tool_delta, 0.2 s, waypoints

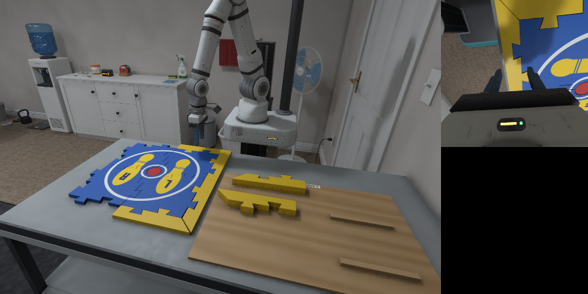R -91 437 948, 0 100 0, -27 0 -96, 55. Base. Camera 502, 0 45 89, 100 0 0

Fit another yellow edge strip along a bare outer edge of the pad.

R523523481500500500504 B500500500
